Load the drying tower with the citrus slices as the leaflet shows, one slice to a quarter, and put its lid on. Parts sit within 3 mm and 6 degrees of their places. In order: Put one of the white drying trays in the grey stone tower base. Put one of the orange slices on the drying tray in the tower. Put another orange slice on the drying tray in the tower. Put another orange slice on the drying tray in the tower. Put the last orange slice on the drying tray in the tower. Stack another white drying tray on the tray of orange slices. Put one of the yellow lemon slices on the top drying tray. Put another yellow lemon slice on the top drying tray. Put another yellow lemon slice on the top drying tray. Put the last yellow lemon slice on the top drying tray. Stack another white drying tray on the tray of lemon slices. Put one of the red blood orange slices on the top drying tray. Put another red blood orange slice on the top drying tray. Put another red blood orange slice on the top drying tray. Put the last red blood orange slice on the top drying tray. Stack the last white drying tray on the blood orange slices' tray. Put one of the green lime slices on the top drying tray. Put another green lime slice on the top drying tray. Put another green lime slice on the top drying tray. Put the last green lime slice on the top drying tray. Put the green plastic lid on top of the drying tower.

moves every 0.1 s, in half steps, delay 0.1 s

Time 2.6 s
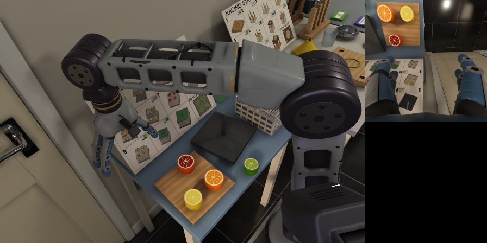C547 R450626348501600500430500428126t518426647i518574647m482574647r482426647e542572328

hold
R500506500
R500518498e500518498
R500536498e500536498
R500552498e501548496
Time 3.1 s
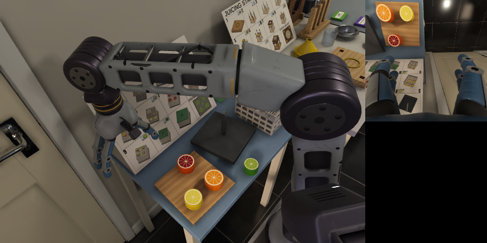C547 R450628348500600500430500428126t518426647i518574647m482574647r482426647e542573328

R502554500e501546496
R502548500e501546496
R500544500e499546496
R498540500e497548495
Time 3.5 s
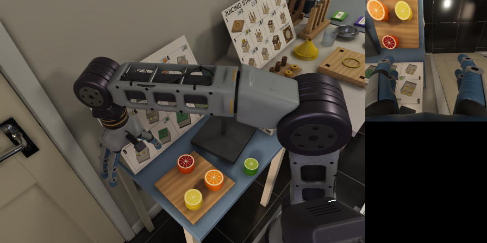C547 R451637348501600500430500428126t518426647i518574647m482574647r482426647e543582327

R498528502e494546497
hold
hold
hold
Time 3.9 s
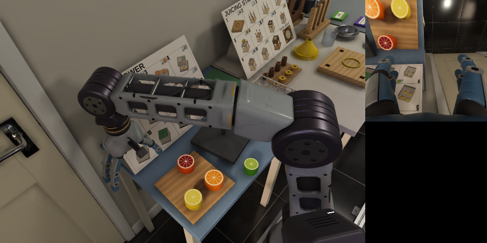C547 R450643348501600500430500428126t518426647i518574647m482574647r482426647e542591326

R500502500
hold
Rt500501500i500499500m500499500r500501500
R512502510t500504500i500496500m500496500r500504500
R527502521t500508500i500492500m500492500r500508500
R548500537t500510500i500491500m500491500r500509500
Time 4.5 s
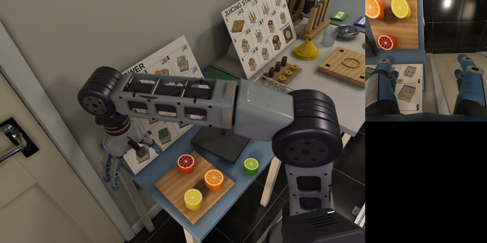C547 R451643349501600500430500428126t518428647i518572647m482572647r482428647e542590327

R566500550t500510500i500490500m500490500r500510500
R582500563t500508500i500490500m500490500r500510500
R589502570t500506500i500489500m500489500r500511500
R591502573t500505500i500489500m500489500r500511500
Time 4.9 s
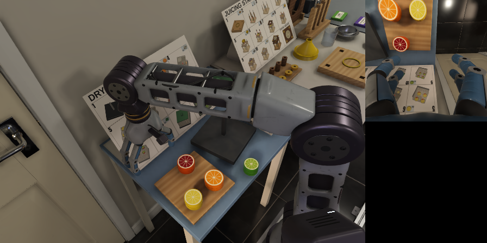C547 R463643358500600500430500428103t518441647i518559647m482559647r482441647e552589326

R593502573t500506500i500489500m500489500r500511500
R593500573t500507500i500489500m500489500r500511500
R593500573t500507500i500489500m500489500r500511500
R593502573t500508500i500489500m500489500r500511500
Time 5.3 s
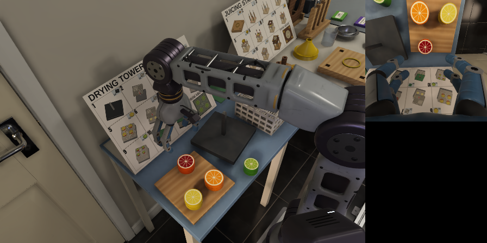C547 R482644373500600499430499428082t518448647i518546647m482546647r482454647e562588323

R593502571502502498500t500508500i500489500m500489500r500511500
R593502573t500509500i500490500m500490500r500510500
R593500573t500509500i500495500m500495500r500505500
R593500573t500509500i500496500m500496500r500504500
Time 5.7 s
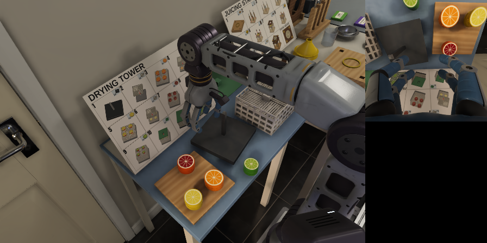C547 R500644388500600500430500429059t518458647i518533647m482533647r482467647e567588320

R593500573t500505500
R593502573t500506500
R591502573t500503499i500496499m500496499r500504499
R591502573t500506499i500491498m500491498r500509498
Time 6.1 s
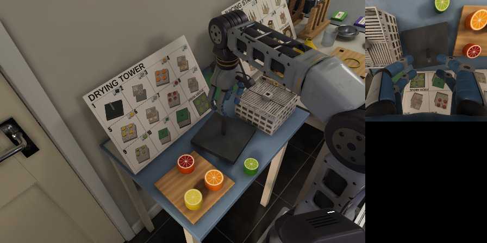C547 R519644403500600499430499429046t518467647i518530647m482530647r482471647e566588320

R593502575t500502500i500500499m500500499r500500499
R593502575i500503500m500503500r500497500
R593500573
R585502570
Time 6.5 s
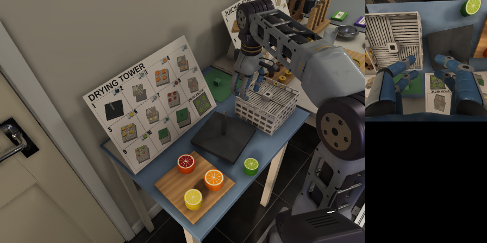C547 R535644416500600499430499429038t518471647i518525646m482525646r482475646e564588327

R577504562
R552514541
R527524521
R507522507
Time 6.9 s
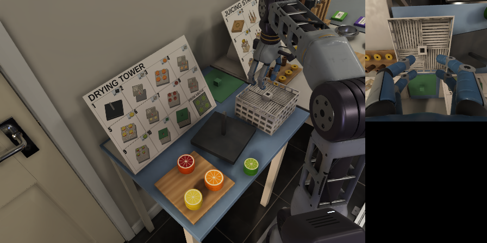C547 R553646429500600499430499429042t518471647i518529646m482529646r482471646e564589335

hold
hold
hold
R500500500
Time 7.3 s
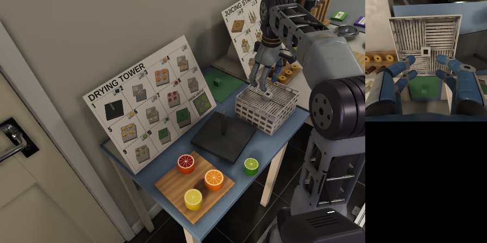C547 R554648430500600500430500429042t518471647i518529646m482529646r482471646e564589336

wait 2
R502512500
R502528498
R502544498500498500500
R502550498
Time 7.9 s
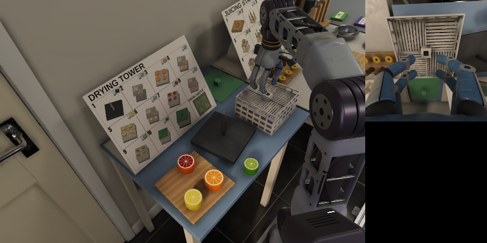C547 R554652430500600500430500429042t518471647i518529646m482529646r482471646e564589336

R502544498
R500534498
R500518500
hold
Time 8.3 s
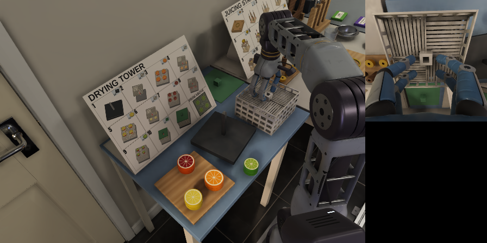C547 R554659430500600500430500428042t518471647i518529646m482529646r482471646e564589336

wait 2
Rt500504500i500497501m500497501r500503501
Rt500507500i500494501m500494501r500506501
Rt500510500i500491500m500491500r500509500
Ri500489500m500489500r500511500
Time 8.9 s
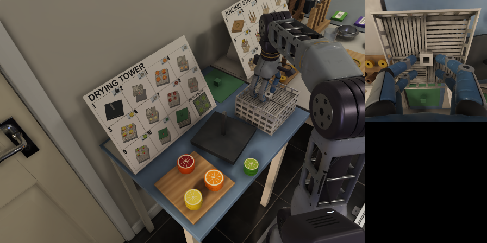C547 R554660430500600500430500428038t518473647i518528647m482528647r482472647e564589336

Rt500506500i500494500m500494500r500506500
Rt500501500i500499500m500495500r500505500
Rt500507497i500490496m500493497r500508497
Rt500513495i500481492m500484493r500516493
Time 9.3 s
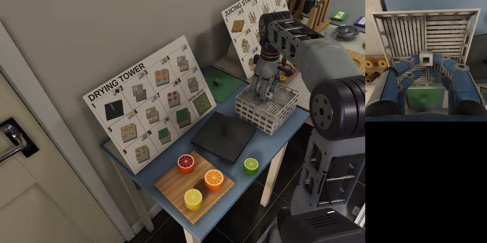C547 R554660430500600500430500428023t518481647i518520647m482518647r482482647e564589336

Rt500517493i500475489m500480490r500520490
Ri500475489
R500492500t500518493i500474489m500488495r500511495
R500478500i500475490m500489496
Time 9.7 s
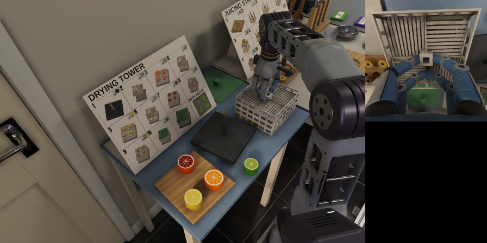C547 R554660430500600500430500428020t518482646i518519646m482506642r482494642e564589336

R496456497t500517493i500476490m500490496r500510496
R489438492t500516494i500477491m500491496r500509496
R473430481500496500500t500514495i500478492m500493497r500508497
R453434467500494500500i500480492m500494497r500506497
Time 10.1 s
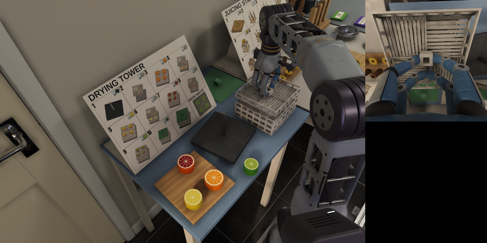C547 R553653429500600500430500428020t518483647i518519647m482505642r482494642e564588335

R433450454500492502500t500513495i500481493m500495498r500505498
R422470448500492502500t500512495i500483493m500497498r500504498
R417488443500492500500t500511496i500484494m500498499r500503499
R415494443500492500500i500485495r500502499
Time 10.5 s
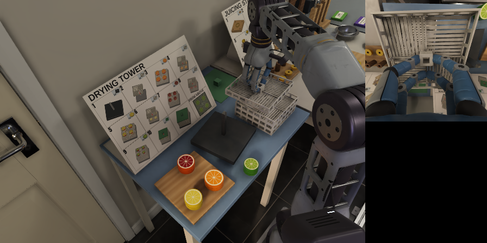C547 R543643423500600500433500425020t518482647i518519647m482506643r482494643e564588329

R413496442498490502500m500498499
R415496443498490502500t500510496
R420496446498492502500r500502499
R431496452500494502500
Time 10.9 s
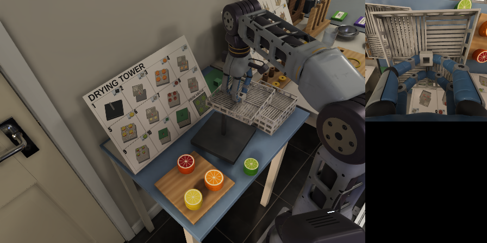C547 R524642409500600500439500421021t518482647i518519647m482507643r482493643e565588324

R447502464500494502500
R467510478
R485512491
hold
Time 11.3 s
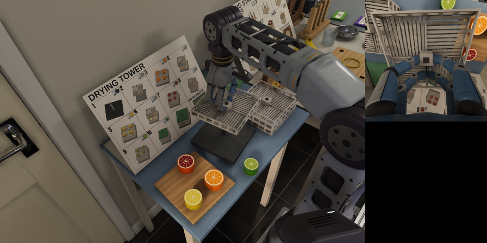C547 R513642402500600500442500419021t518482647i518519647m482507643r482493643e565588322

R500502500
hold
hold
hold
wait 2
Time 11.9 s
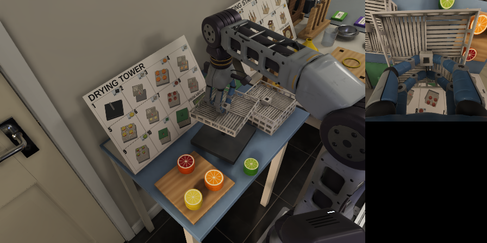C547 R512643401499600500442500419021t518482647i518519647m482507643r482493643e565588322

R500502500
R500506500
R500510500
R500512502
R500512502500500498500
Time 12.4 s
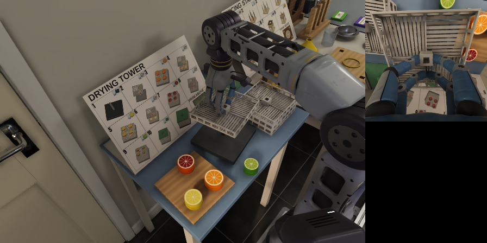C547 R512645401499600500442500419021t518482647i518519647m482507643r482493643e565588322

R500512500
R500510500
R500510500
R500508500
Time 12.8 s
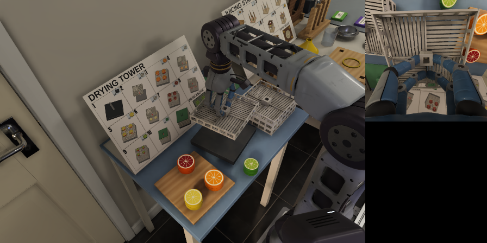C547 R512647401500600500442500418021t518482647i518519647m482507643r482493643e565588322

hold
hold
R500512500
R500528500
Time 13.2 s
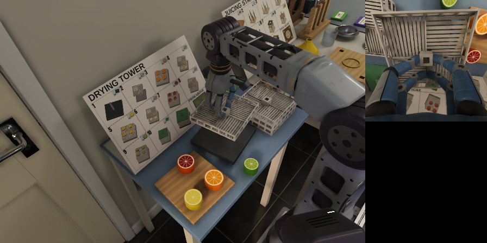C547 R512648401500600500442500418021t518482647i518519647m482507643r482493643e565588322

R500546500
R500556500
R500564500
R500564500
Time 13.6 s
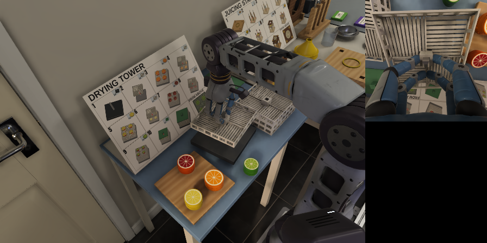C547 R512658401500600500442500418021t518482647i518519647m482507643r482493643e565588322

R500560500
R500556500
R500544500
R500530500
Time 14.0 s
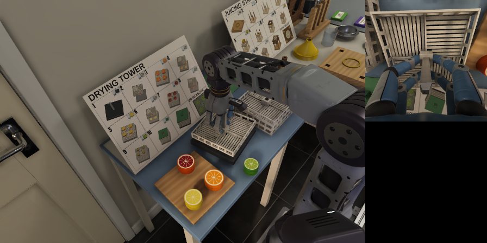C547 R512668402500600500442500418021t518482647i518519647m482507643r482493643e564588324

R500514500
hold
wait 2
R500500500t500505498i500492497m500499499r500501499
R500502500t500499500i500499500m500499500r500501500
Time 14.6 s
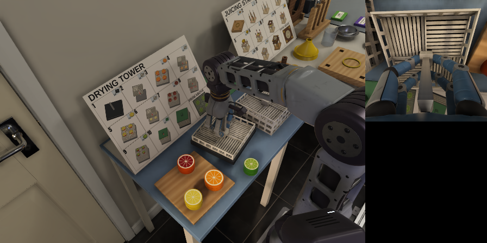C547 R512673401500600500442500418021t518482647i518519647m482507643r482493643e564588324

Ri500501500m500501500r500499500
R500500500
R500490500t500499500i500501500m500501500r500499500
R500476500i500501500m500502500r500498500
R500468500t500495500i500505500m500506501r500494501
R500470500t500493499i500507499m500514502r500486502
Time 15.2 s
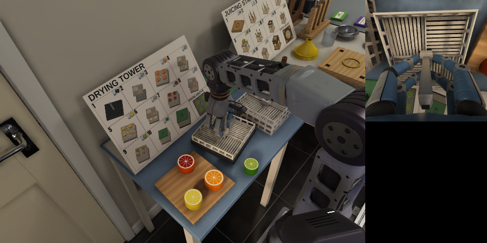C547 R512671401500600500442500418026t518480647i518521647m482508643r482492643e564588324

R500480500t500491500i500509500m500517503r500483503
Rt500495500i500505500m500514502r500486502
Ri500502500r500491501
Rm500504501
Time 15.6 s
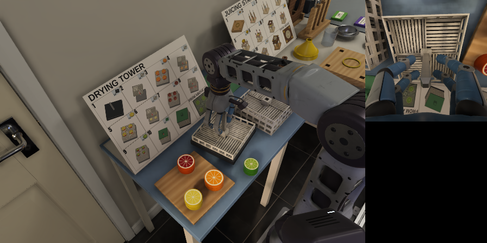C547 R512666401500600500442500418042t518471647i518529647m482524646r482476646e564588323

hold
hold
Rm500501500
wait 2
Rt500498501i500502501m500503501r500497502
Rt500487503i500513503m500513503r500486504
Rt500473503i500529503m500529503r500471503
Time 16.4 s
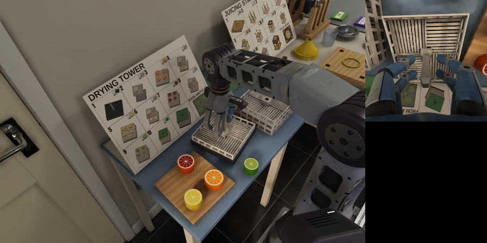C547 R512666401500600500442500418043t518470647i518530647m482529647r482471647e564588323

Rt500466500i500538499m500538499r500463499
Rt500472498i500531497m500532497r500469497
Rt500483497i500518496
Rt500490497r500492498
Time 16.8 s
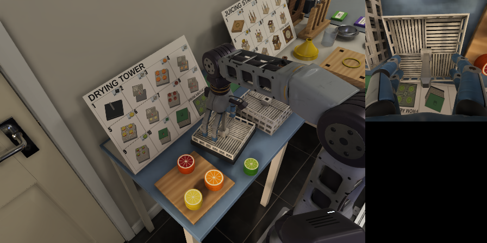C547 R512666401500600500442500418116t518435649i518567649m482567649r482434649e564588323

hold
Rt500498499
R500492500t500509500i500497500m500497500r500503500
R500476500t500513500i500493500m500493500r500507500
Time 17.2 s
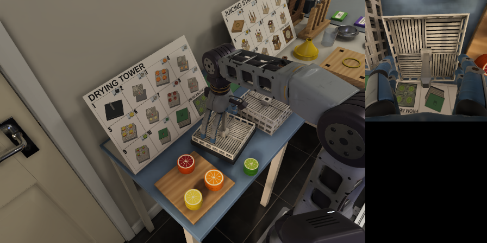C547 R512666401500600500442500418126t518425646i518574647m482574647r482426647e564588323

R500454500t500512500i500490500m500490500r500510500
R500434498t500508500i500490500m500490500r500510500
R498418489500494500500t500506500i500490500m500490499r500510499
R495410473498488500500t500504500i500490500m500490499r500510499
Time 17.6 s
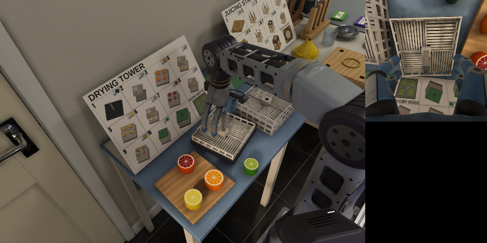C547 R512660401500600500442500419110t518439647i518565647m482565647r482435647e565588322

R492426450498478500500t500504500i500489500m500490500r500510500
R488458427500470500500t500505500i500489500m500490500r500510500
R485488412500464500500t500506500i500489498m500490499r500511498
R483504408500464500500t500507500i500489493m500489494r500512493
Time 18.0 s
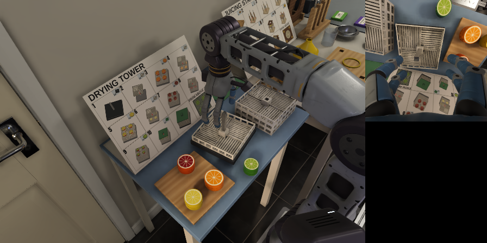C547 R511644392500600500454500411088t518446647i518550647m482551647r482449647e569588317

R485510410498464500500t500508500i500489489m500489490r500511489
R485512410498462500500t500508496i500495493m500494493r500505493
R485516410498462500500t500508493i500496494m500496493r500504494
R485518410500462502500t500508491m500498496r500502497
